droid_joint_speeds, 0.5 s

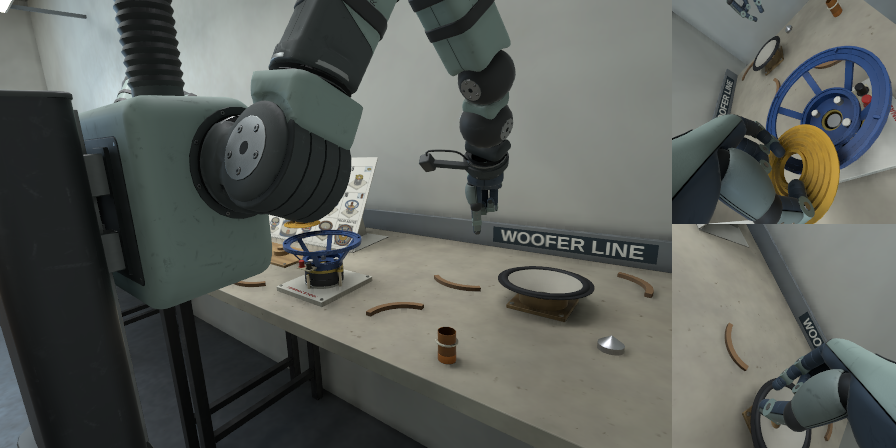R joints 157 8 -15 125 -21 0 -32, 473 -235 173, 1 0 -100, 94 35 1, 6, tips 13 26 105, 13 53 106, 5 37 62, -8 34 55. L joints 144 50 25 120 19 -20 -86, 438 187 138, 0 0 -100, -42 91 0, 18, tips 14 -18 91, 14 -59 92, 5 -38 54, -9 -36 48. Torso joints 742. Base. Camera -172 -507 351, 70 67 -23, 68 -73 -7

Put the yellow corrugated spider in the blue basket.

[0.00, 0.00, 0.00, 0.00, 0.00, 0.00, 0.00, 0.93, 0.000, 0.000, 0.000, 0.000, 0.000, 0.000, 0.000, 0.000, 0.000, 0.000, 0.000, 0.000, -0.36, -0.38, 0.28, 0.07, -0.18, 0.25, 0.08, 0.97, 0.000, 0.000, 0.000, 0.000, 0.000, 0.000, 0.000, 0.000, 0.000, 0.000, 0.000, 0.000, 0.000, 0.000, 0.000, 0.000]
